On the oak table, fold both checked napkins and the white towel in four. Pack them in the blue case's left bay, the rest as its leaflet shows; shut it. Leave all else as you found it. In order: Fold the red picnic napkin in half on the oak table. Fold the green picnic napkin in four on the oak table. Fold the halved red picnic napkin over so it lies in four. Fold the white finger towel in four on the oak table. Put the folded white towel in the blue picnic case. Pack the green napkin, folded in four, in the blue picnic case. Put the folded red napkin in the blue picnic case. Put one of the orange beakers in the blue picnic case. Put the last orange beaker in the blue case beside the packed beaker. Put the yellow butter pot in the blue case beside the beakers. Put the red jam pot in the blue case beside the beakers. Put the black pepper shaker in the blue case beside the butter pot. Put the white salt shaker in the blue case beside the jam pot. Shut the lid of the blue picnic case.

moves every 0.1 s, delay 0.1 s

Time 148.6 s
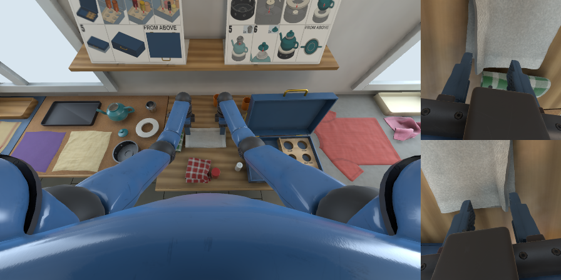C563 R522703372500599485500515599049e543630305 L471703372500599485500485401050e459633302 E500563

R500488505507500500500 L500488505507500500500
R500489503506500500500 L500489503506500500500
R500491501505500500500 L500491501505500500500
R500495500 L500495500
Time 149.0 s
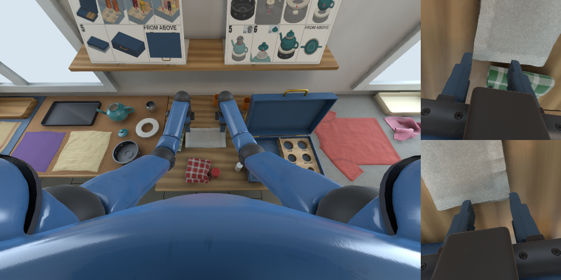C563 R523698373500600494500506600049e544634300 L471698373500600495500495400050e459637297 E500563

hold
hold
hold
R500499499500503500500 L496496497501496499500
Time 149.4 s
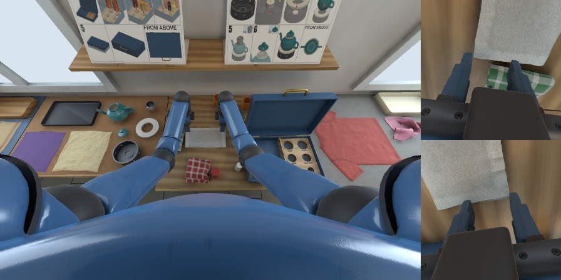C563 R522698373500600494500506600049e544634300 L471698373500600495500495400050e459637297 E500563

R500498497501507500500 L491491493502493499503
R499497495501511500500 L485487489503489500500
R499497495501514500500 L481483487503486500505
R499497495501515499500 L479482486504484499500
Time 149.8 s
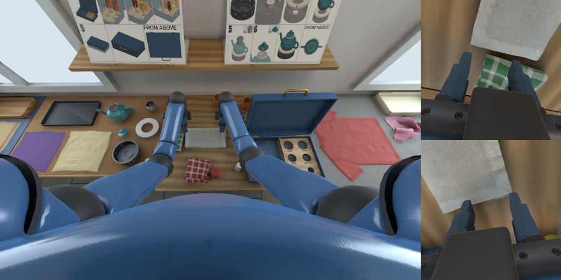C563 R522697372499600496519504598049e545636298 L464691368501600500519500402055e456641291 E500563

R499497495501516499500 L480483485504484499500
R499497496501516500500 L480484485503484499500
R500497496501515500497 L479485485504484500503
R500497495501515499500 L479486484504484500500
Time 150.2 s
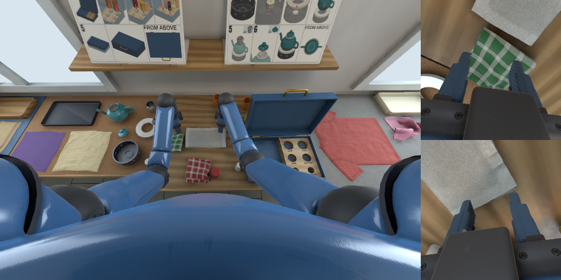C563 R522696370499600498541503591049e545638295 L455684362502600507542506410058e452646281 E500563

R500498495501516499500 L479487484503485499500
R500498496501516500500 L479487484504485499500
R499498497501515500500 L479488484504484500500
R500498496501515500500 L479490483503484499500
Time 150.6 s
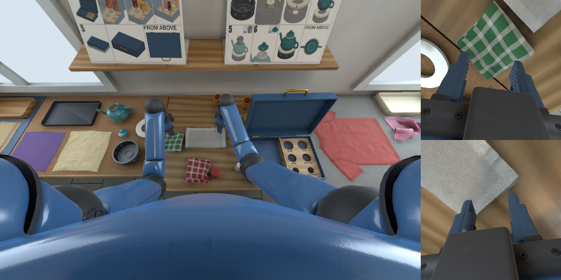C563 R522695368499600499562501579046e545639292 L446679355501599513563510423058e450648273 E500563

R500498496501516500500 L479491483503485497503
R500499497500516500500 L479491483503485497500
R500499497500516500497 L479492483503485497500
R500498497500516500497 L479492482503485496500
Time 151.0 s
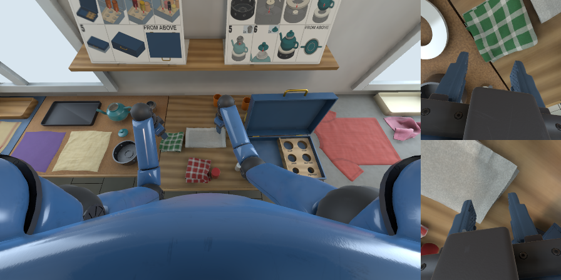C563 R522694367499600500577501563046e546640290 L437676348502598518577510437061e448650266 E500563

R499498497500515500500 L478492482504485496500
R499499496500515500500 L478492482504484497500
R500499496500516500500 L478493481503484497500
R500499497500516500500 L478493481503485496500
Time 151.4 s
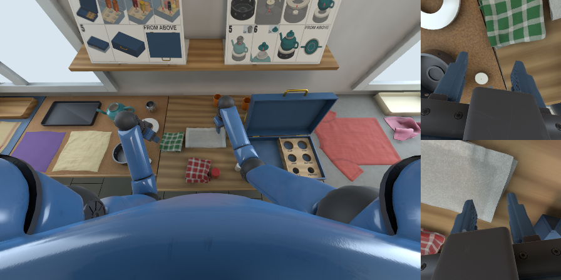C563 R522694365499600500590500543043e546641289 L428672340502597524591508458061e448652258 E500563

R500499498499515500500 L478494481503485496500
R500499498499515500500 L478495480503485497500
R500499498500516500500 L478495480503485497500
R500499497500516500500 L478496480503484496500
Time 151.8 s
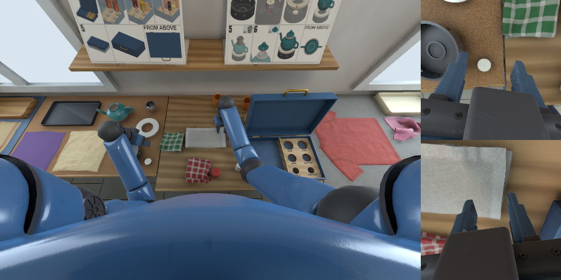C563 R522694364499600500598501520043e546641288 L418670331502596529598504480061e449652251 E500563

R500499497500515500500 L478496481503485496500
R500500498500512500500 L482498484503488497500
R500500499500509500500 L487499488502491499500
L493500494
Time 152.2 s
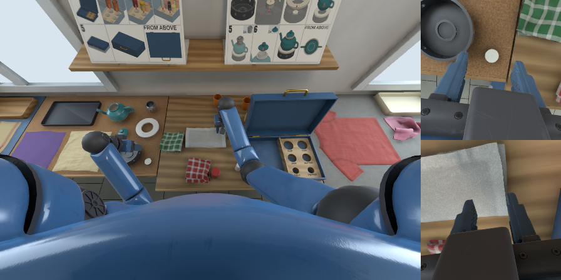C563 R522693364499600500600501501043e546642288 L410669324500594534600500499061e451652248 E500563

R500500500500501500500 L498500498500499500500
hold
hold
hold
R500505500e500505500 L500504500e500505500
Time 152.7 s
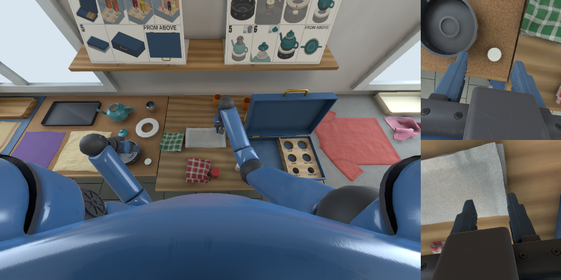C563 R522693363499600500600501500043e546642288 L410669324500594534600500500061e451652247 E500563

R500513500e500513500 L500513500e500513500
R500520500e500519500 L501520500e500519499
R500522500e500521500 L500523500e501521499
R500521500e500521500 L500521500e500521500
